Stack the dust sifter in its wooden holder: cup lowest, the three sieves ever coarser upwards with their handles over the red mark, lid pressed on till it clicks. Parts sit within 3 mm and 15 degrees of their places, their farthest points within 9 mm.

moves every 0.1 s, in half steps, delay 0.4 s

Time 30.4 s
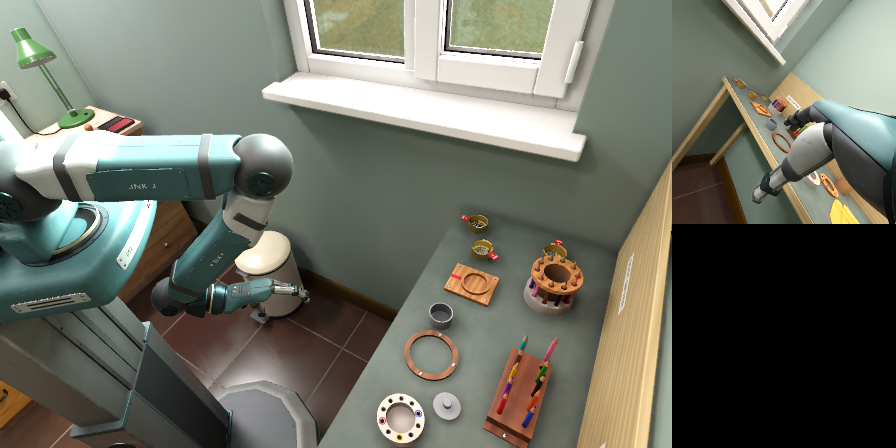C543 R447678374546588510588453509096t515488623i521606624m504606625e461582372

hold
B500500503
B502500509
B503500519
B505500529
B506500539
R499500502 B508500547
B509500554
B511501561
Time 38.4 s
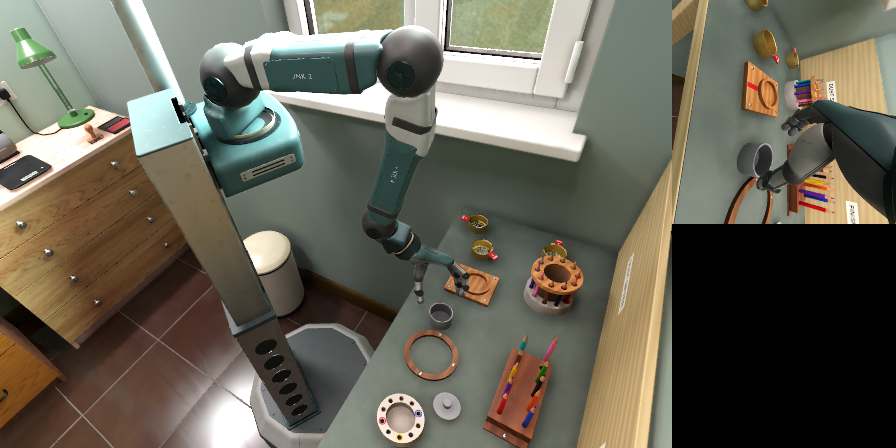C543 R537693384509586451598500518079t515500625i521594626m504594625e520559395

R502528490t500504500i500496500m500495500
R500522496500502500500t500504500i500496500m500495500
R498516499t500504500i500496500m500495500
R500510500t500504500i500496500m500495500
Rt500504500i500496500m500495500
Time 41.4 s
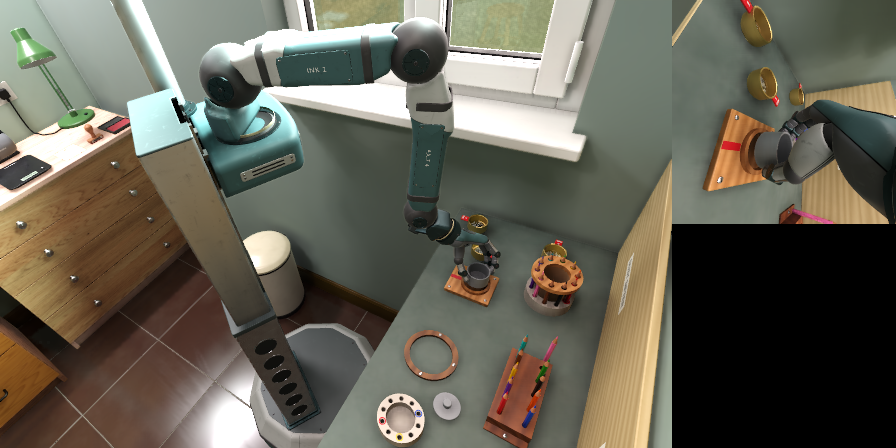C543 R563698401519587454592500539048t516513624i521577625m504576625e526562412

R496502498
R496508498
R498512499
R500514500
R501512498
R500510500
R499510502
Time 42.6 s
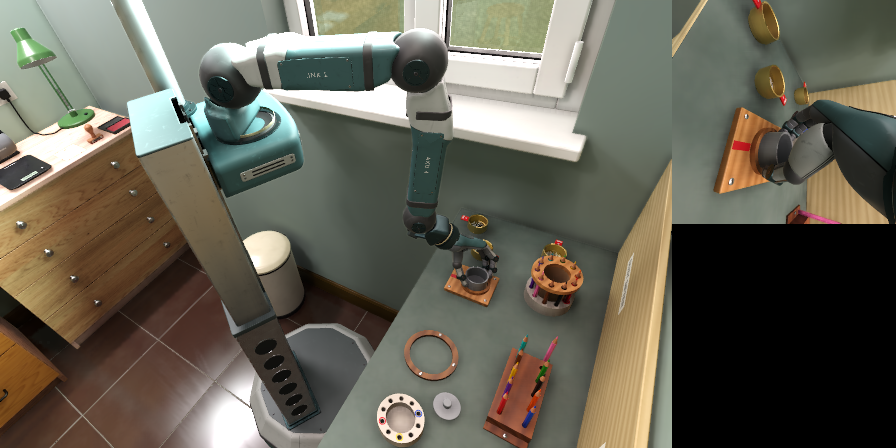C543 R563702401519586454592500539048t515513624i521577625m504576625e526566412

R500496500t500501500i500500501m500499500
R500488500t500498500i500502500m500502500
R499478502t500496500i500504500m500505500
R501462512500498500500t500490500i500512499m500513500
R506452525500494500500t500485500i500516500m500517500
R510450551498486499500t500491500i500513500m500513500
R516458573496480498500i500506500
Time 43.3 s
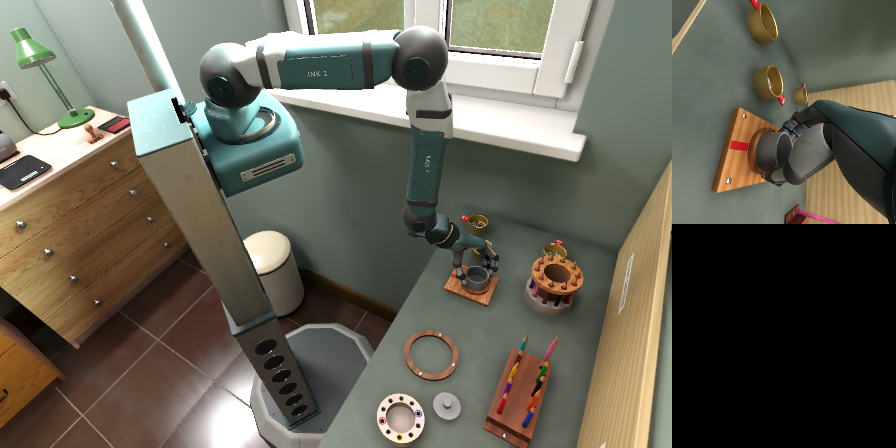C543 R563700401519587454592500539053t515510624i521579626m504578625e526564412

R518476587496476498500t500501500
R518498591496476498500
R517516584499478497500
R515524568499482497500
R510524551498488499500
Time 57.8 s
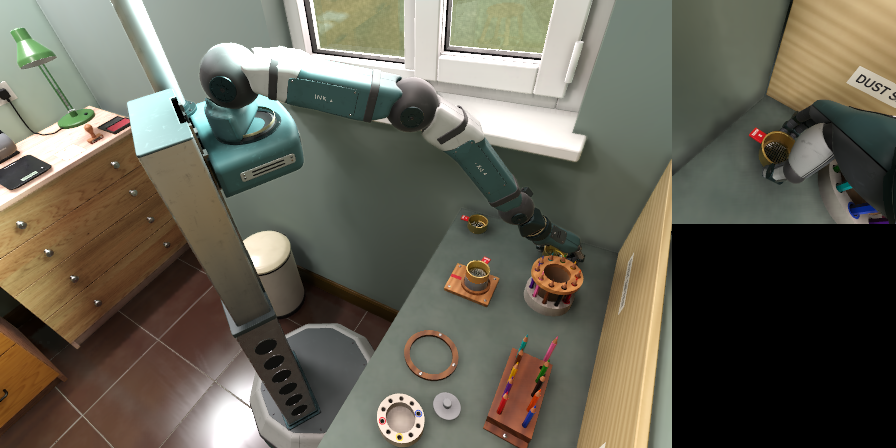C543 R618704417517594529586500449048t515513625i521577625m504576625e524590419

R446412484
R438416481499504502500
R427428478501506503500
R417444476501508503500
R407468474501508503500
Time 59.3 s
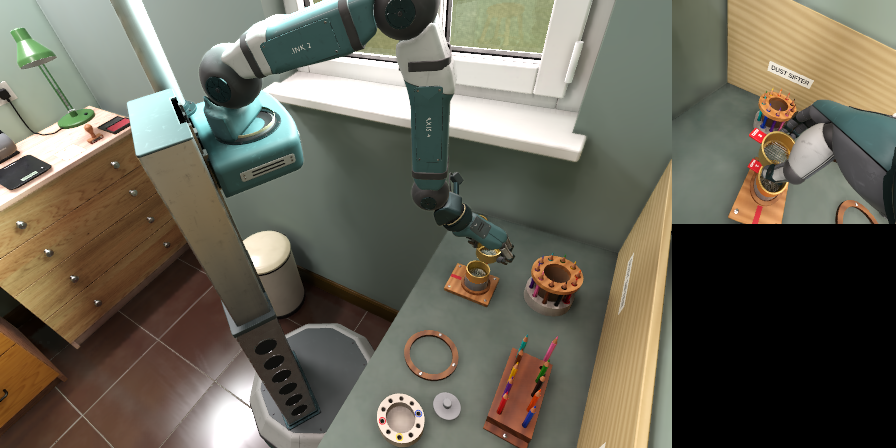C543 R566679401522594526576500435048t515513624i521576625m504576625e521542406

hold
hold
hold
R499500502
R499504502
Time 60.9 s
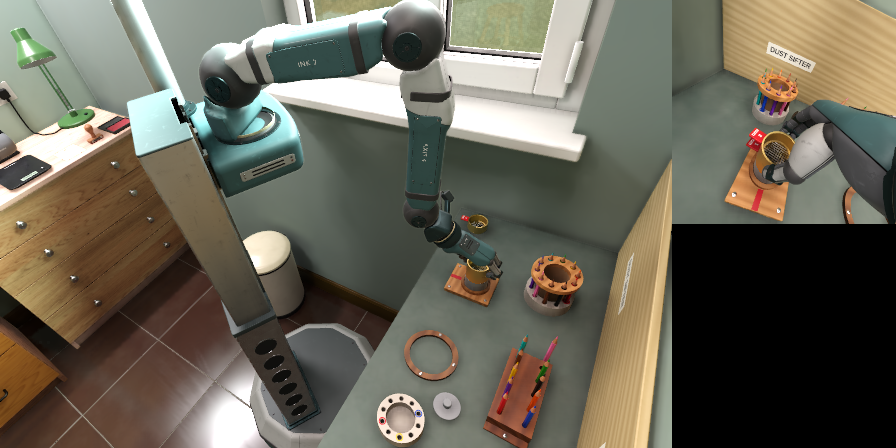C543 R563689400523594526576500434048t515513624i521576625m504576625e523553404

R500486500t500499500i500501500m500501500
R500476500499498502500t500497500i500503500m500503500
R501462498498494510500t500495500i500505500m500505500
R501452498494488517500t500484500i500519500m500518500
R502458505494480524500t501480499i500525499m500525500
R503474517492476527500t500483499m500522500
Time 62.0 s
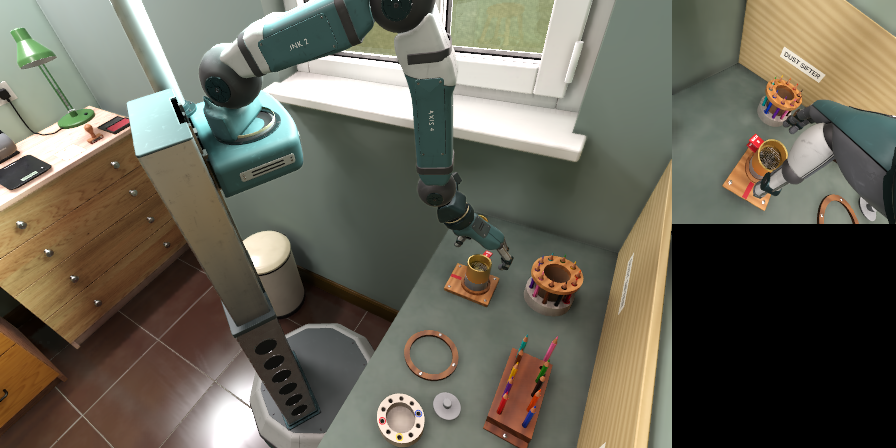C543 R563679402501597522584511447096t515491624i521603625m504602626e519539406

R505524498497474527500
R505528494499474526500
R503530493498478523500
R501528498501486513500
R498522504500494504500
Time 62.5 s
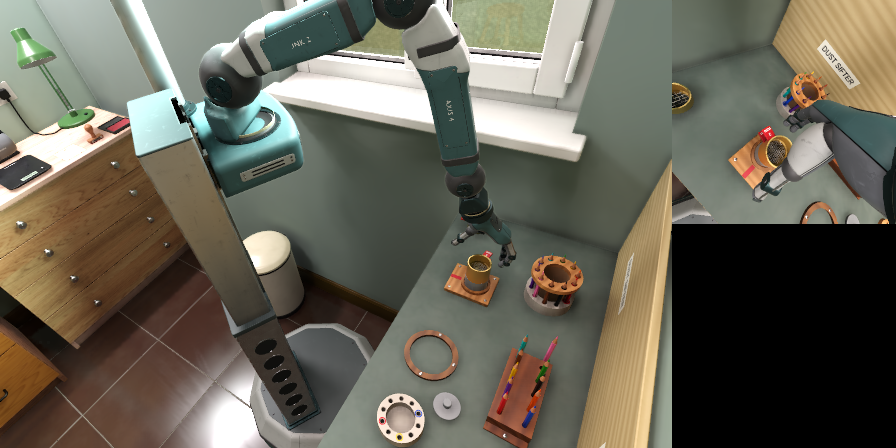C543 R563681404473595515589531467096t515489623i521604625m504605626e520539409

R495512511500496500500
R492506518499496497500
R492502523499492497500
R489502526497490497500
R483502532499492493500
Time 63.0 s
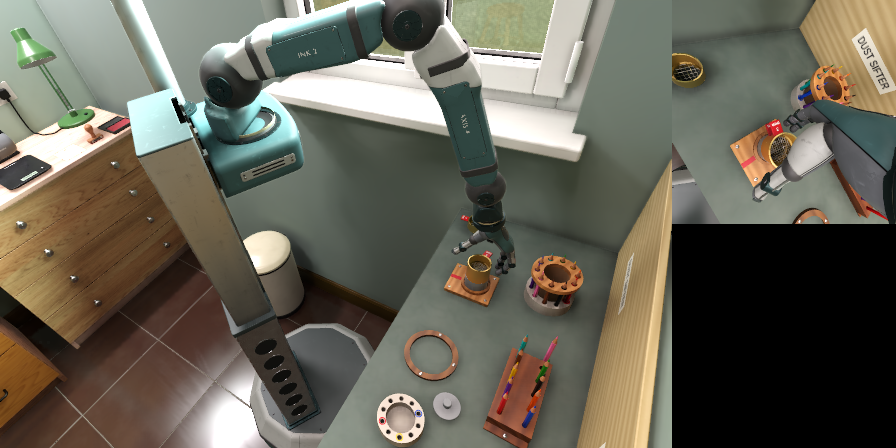C543 R562688404458590509588543480096t515489623i521604625m504605626e523548409

R476504540499494488500
R467508535497498481500
R459512528496500474500
R459514519495500467500
R462516511494498464500
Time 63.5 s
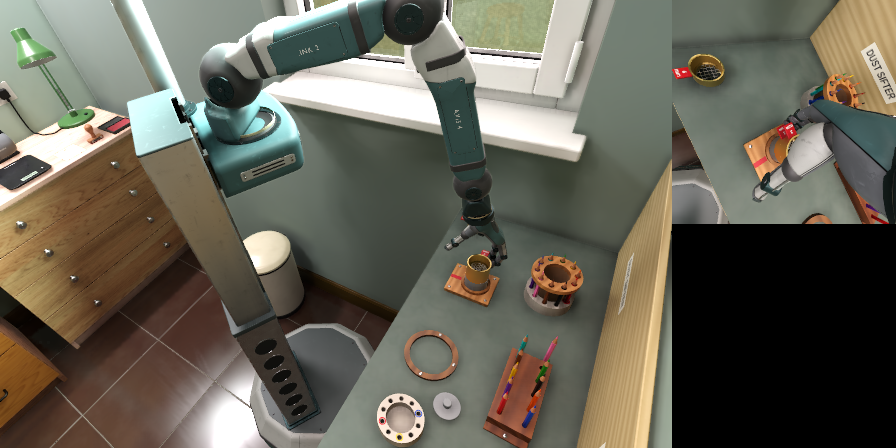C543 R559689411463593505592537485096t515489623i521604624m504605626e523546414

R467516509495500467500
R471514507497500472500
R477508503497500481500
R483504499498500490500
R492502499
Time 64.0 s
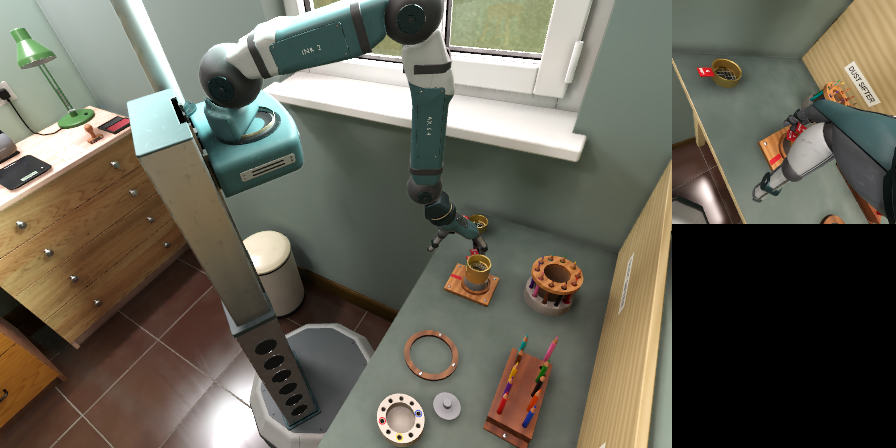C543 R550693416490599501598510485096t515489623i521604624m504605626e525549416

hold
hold
R506492507
R510480511500498500500
R511466514500496500500
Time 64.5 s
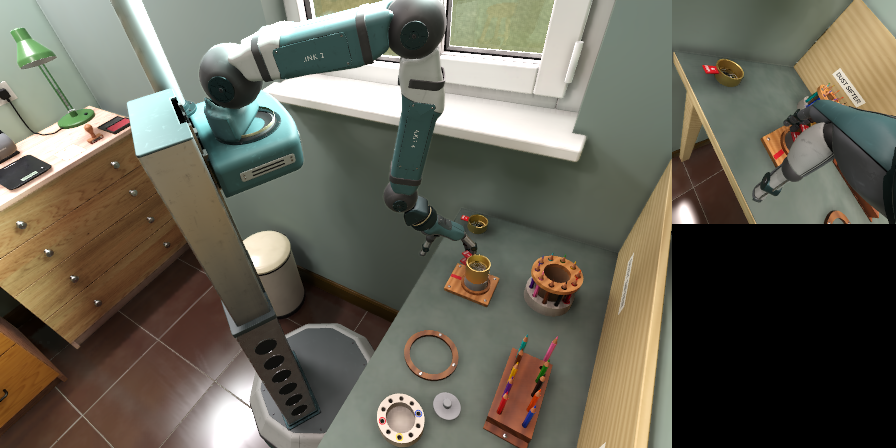C543 R546694416499600500599501485096t515489623i521604624m504605626e525553415

R508456510
R506456507500498500500
R502464505500498500500
R503480503
R501492503
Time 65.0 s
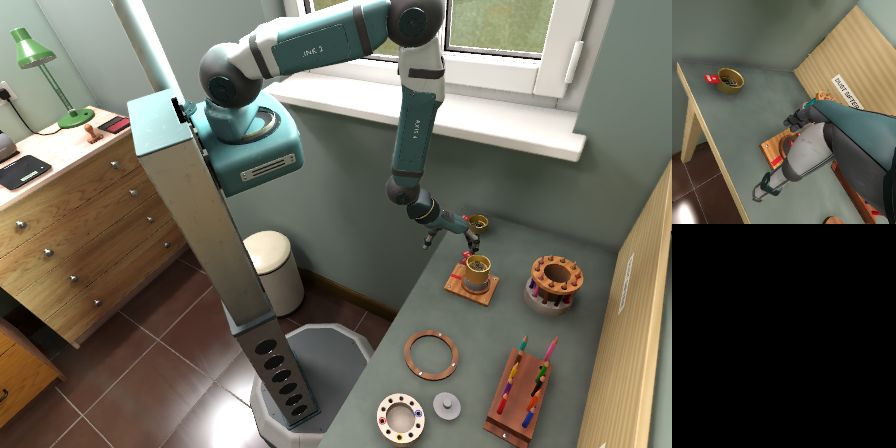C543 R548689418499600500599501487096t515489623i521604624m504605626e525549417

hold
R500500500
R502500501t500507501i500493501m500495500
R508496512496494498500i500492501m500489500
R515492524494486495500t500507501
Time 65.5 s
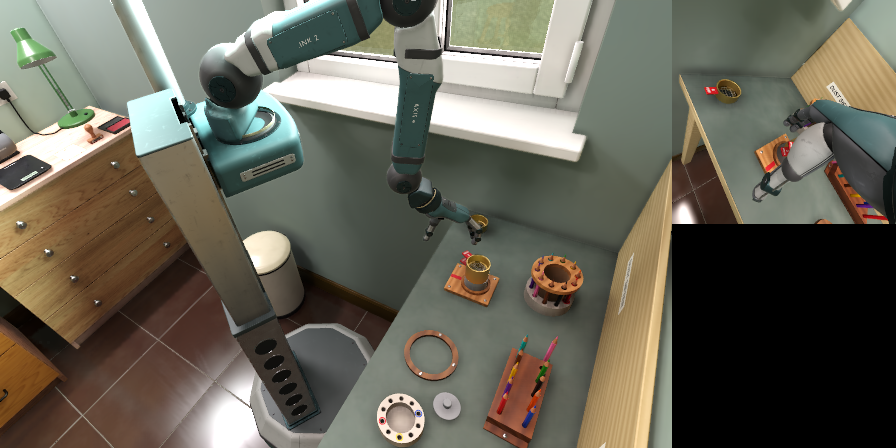C543 R549683419499600500599501488096t515489623i521604624m504605626e523542418

R520488538491478491500t500505500i500495500m500496500
R525486546488472488500t500501500i500499500m500501500
R526486549487470485500t500505501i500496501m500499500
R526490549485470485500t500501500i500499500m500499500
R523494546485470485500t500507501i500495501m500497500
R523496546484472482500t500510501i500493501m500496500
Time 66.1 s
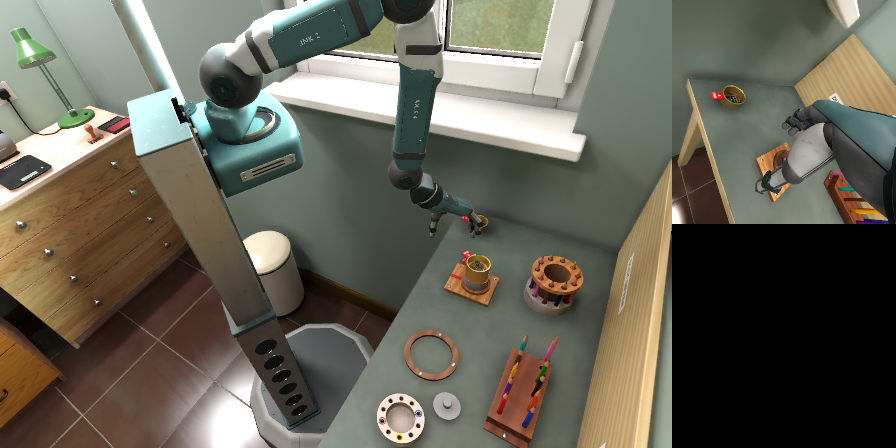C543 R552681423503600496600497497083t515497625i521596626m504595626e523541422

R523500547483472484500t500499499i500501499m500499499
R524506548482472486500t500499500i500501500m500499500
R524516548482470487500t500494499i500505499m500502500
R524526548481470489500
R525534546480472491500
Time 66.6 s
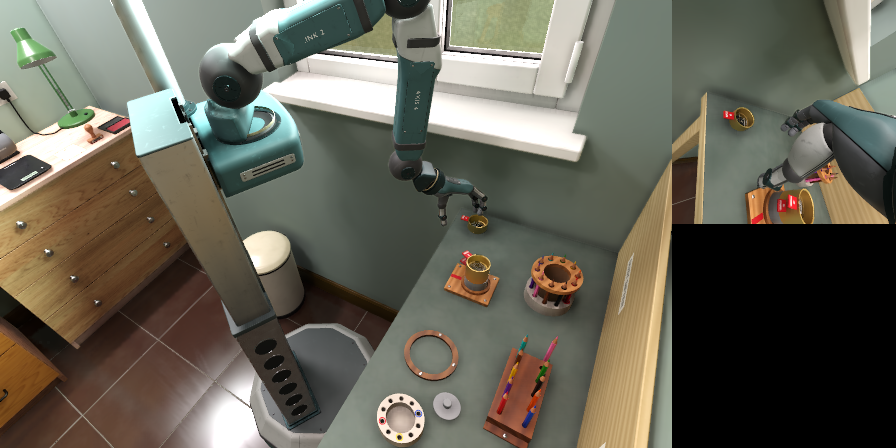C543 R559679435519597485596485525073t515504626i521590626m504593626e524543432

R525540546480472491500
R522548545480472491500
R521550542482476492500
R517542532485482493500
R512530523492488494500
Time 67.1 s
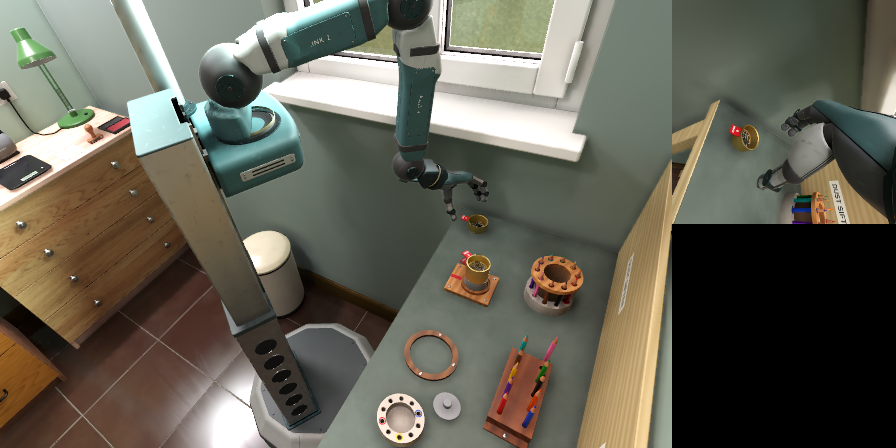C543 R566683446535591476583482552078t515500625i521593626m504594625e525551441

R505516513495494496500
R501506507
R501500503500500500500
hold
R500502500t500503500i500496500m500495500
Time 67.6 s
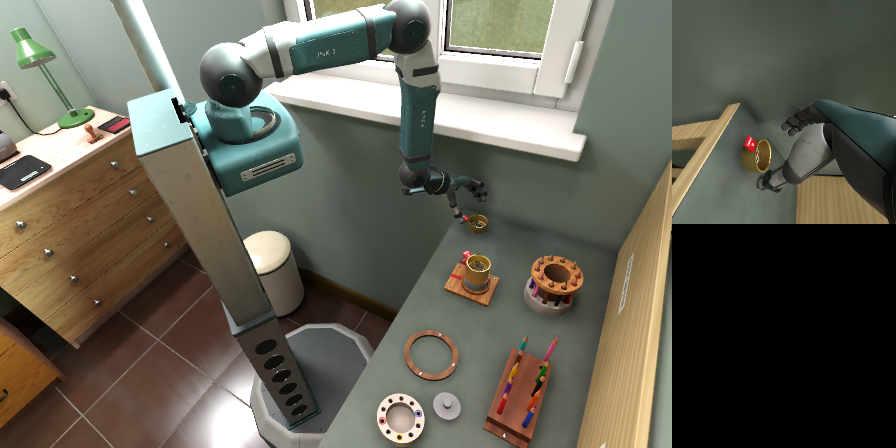C543 R572695455546584470570486570079t515500625i521594626m504594625e525565447

R506510496
R513520490500502500500t500503500i500496500
R519532487500504500500t500503500i500496500m500495500
R519536487500504500500t500503500i500496500m500495500
R514534489t500503500i500496500m500495500
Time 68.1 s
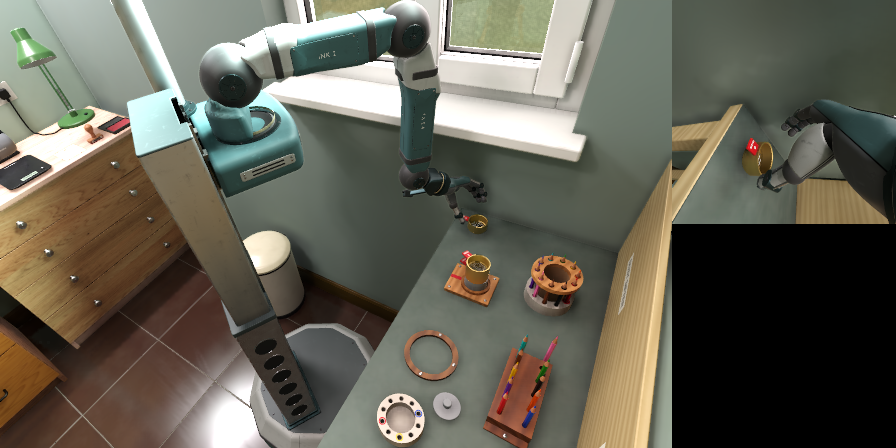C543 R572695456546583470570486570076t515501625i521592626m504592625e525565448

R508528493500502500500t500503500i500496500m500495500
R503522497t500503500i500496500m500495500
R502518501t500503500i500496500m500495500
Rt500503500i500496500m500495500
Rt500503500i500495500m500495500
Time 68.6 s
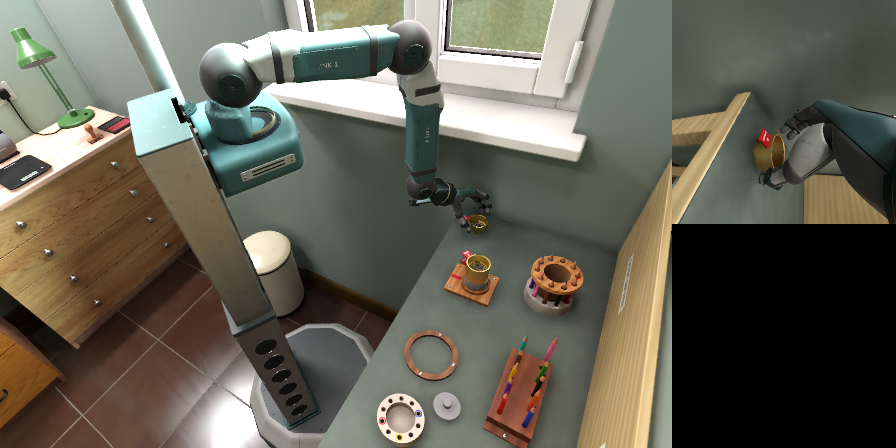C543 R576703453546583469572486568065t515505625i521586626m504585625e526573445

Rt500503500i500495500m500495500
R498500499t500504500i500495500m500495500
Rt500499500i500494500m500499500
Ri500495500
Rt500501500i500499500m500498500
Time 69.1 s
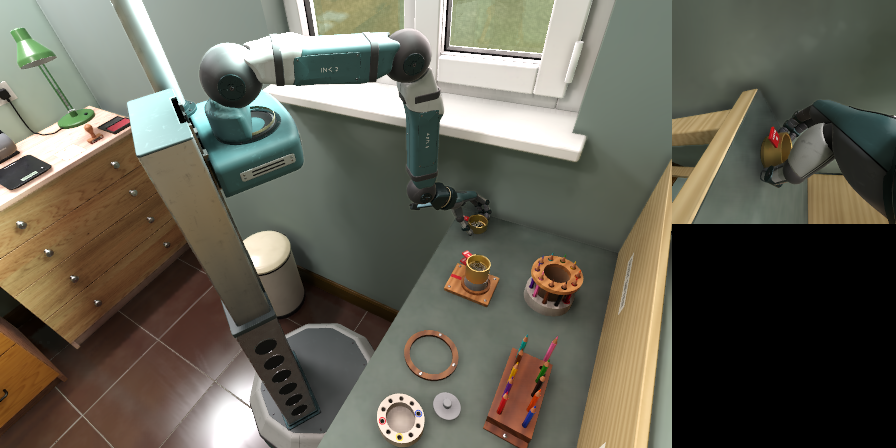C543 R577706453546583469572486568054t515509625i521579626m504577626e525577445

Rt500508499i500498499m500497499
R500498500t501514499i500495499m500495499
R500488500t501515499i500492499
R501472498m500495499
R498454490500502500500t500515499i499490499m500493499
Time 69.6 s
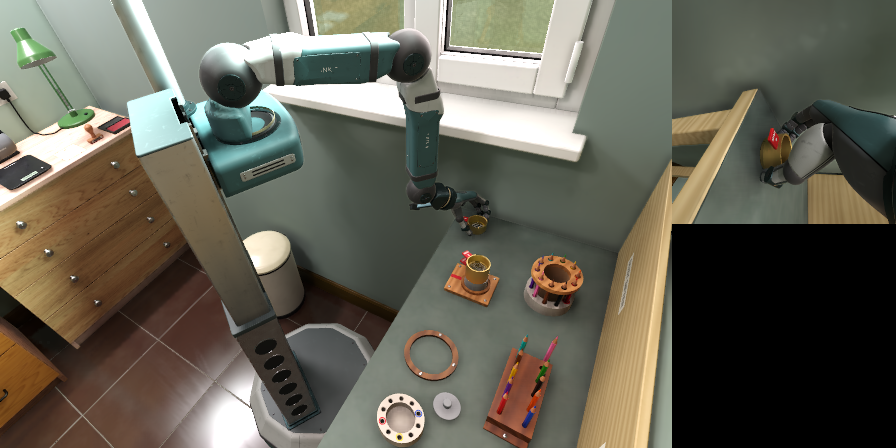C543 R577706453545583469572486568052t515509625i521575626m504575626e525577445

R495440478500504500500i499490498
R491428461500508500500
R487420446500512500500
R482424433500514500500
R479432420500516500500
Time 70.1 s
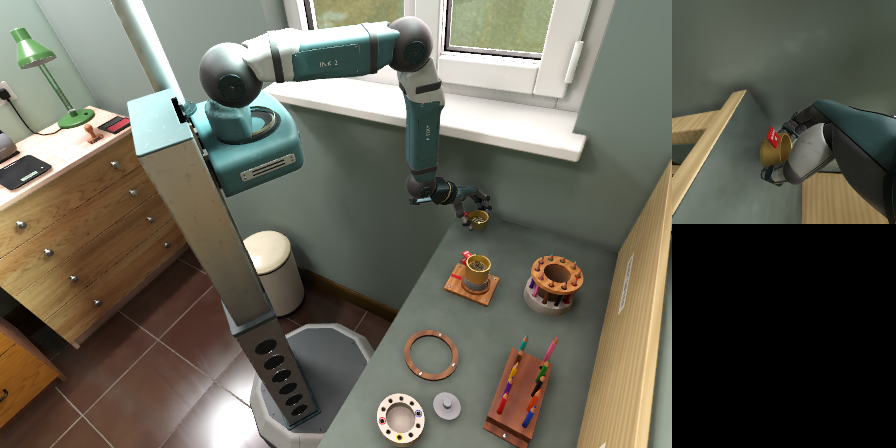C543 R576698451545583468573486567049t516510625i521574626m504574626e526568444

R477452409500520500500
R474472401500522500500
R472486396500524500500
R475490395500524500500
R476490402497522501500
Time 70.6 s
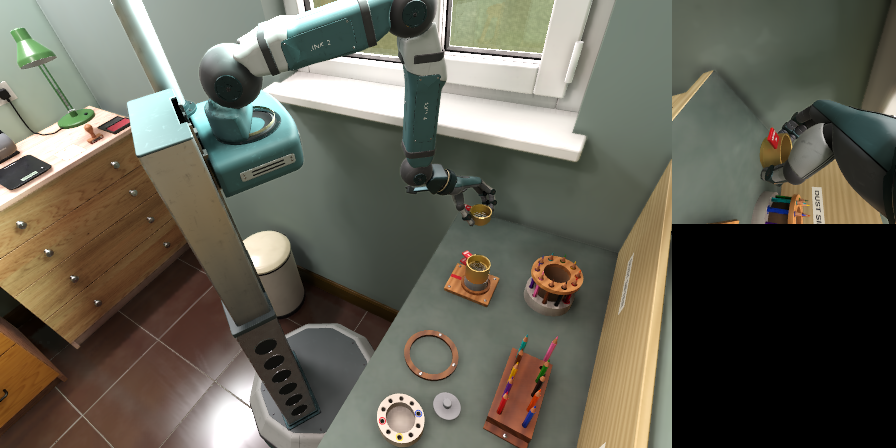C543 R571680433541584463581486557049t515510625i521574625m504574626e525550433

R477488411497520501500
R480502432500516500500
R488516453500512500500
R495522476
R498520490
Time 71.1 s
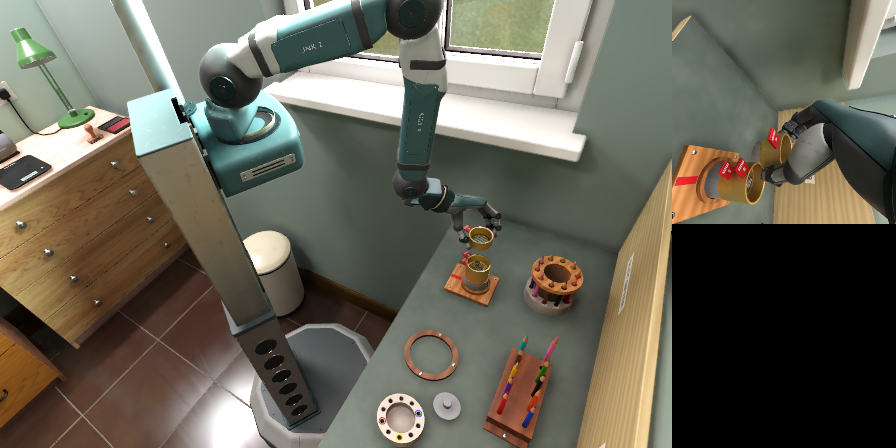C543 R565677410533584456590486541049t515510625i521574625m504574626e524547419

R499512497
hold
hold
R502502501
R504504502
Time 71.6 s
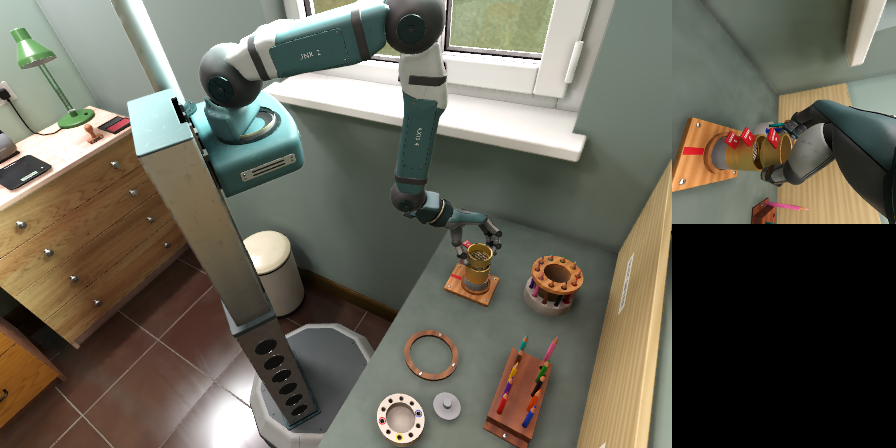C543 R562681401530584454593486535049t515510625i521574625m504574626e524550412

R502508501
R500510500
R500512500
R500512500
R500510500
R500508500
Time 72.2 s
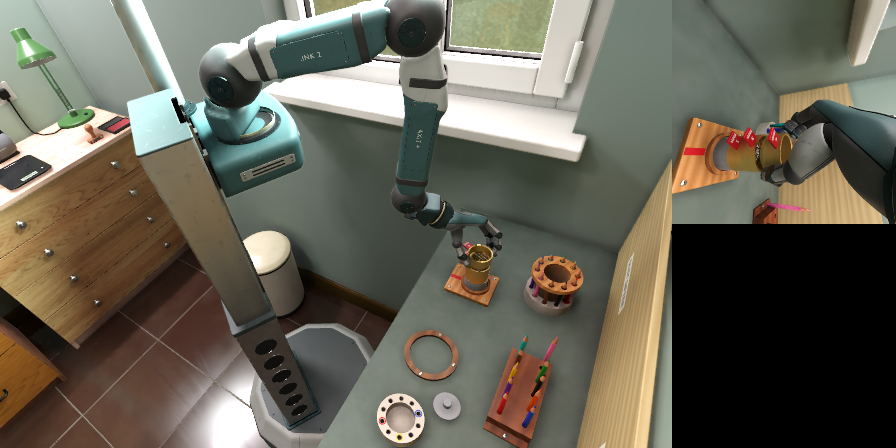C543 R563682401530584454593486535049t515510625i521574625m504574626e524552412

hold
hold
hold
Rt500508499i500496499m500497499
R500496500t501500500i500499500m500499500
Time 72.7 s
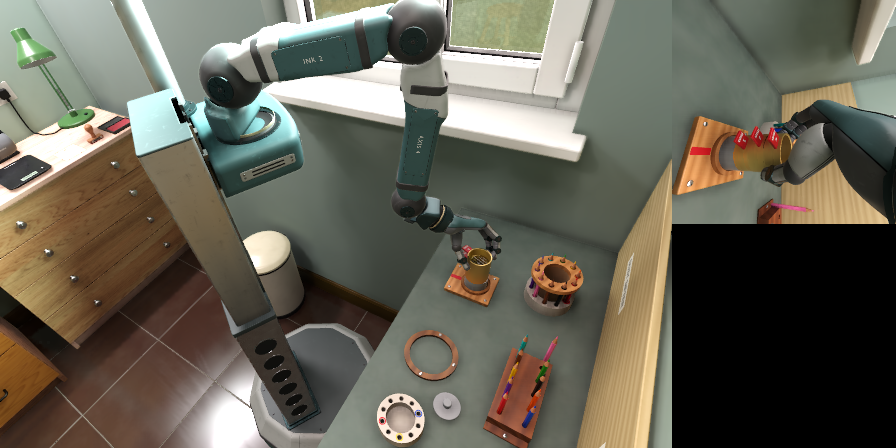C543 R563685401530584454593486535049t515510625i521574625m504574626e525554412

R500486500t500498500i500502500m500502500
R500472500t500496500i500504500m500504500
R502452496505506498500t500491500i500515500m500514500
R504436495513510499500t500482499i500526500m500522500
R516426503522516499500t500482498i500526499m501524500
R530426516529518500500t500489499m501519499
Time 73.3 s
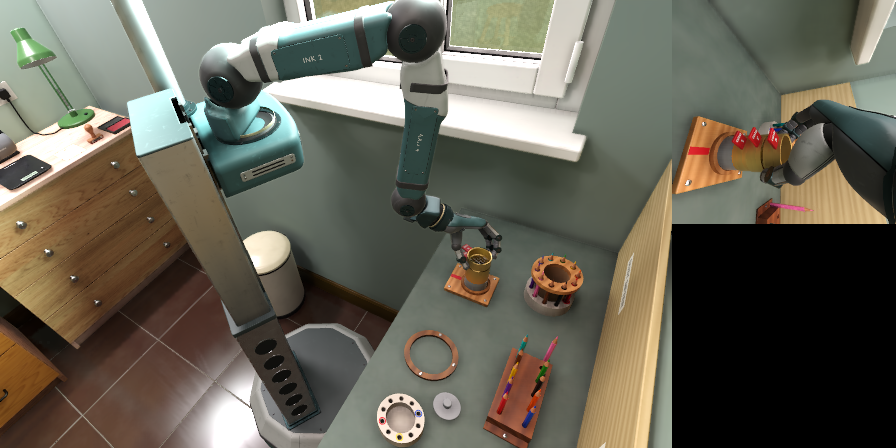C543 R563682401530584454593486535053t515507624i521576625m503576626e524551412

R544452535531516499500i500505499
R555480549533516499500m500504499
R560502553535516500500
R558516548533518499500
R539542522530520501500
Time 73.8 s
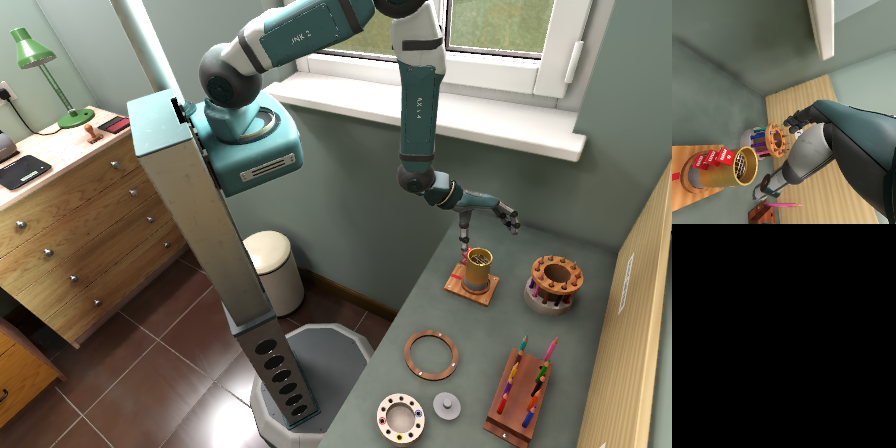C543 R567666404526590466596481521096t515488623i521605625m504603626e520536413

R516566494526524501500
R503578479522524499500
R498578475518520499500
R497566483509512500500
R498552490503506499500
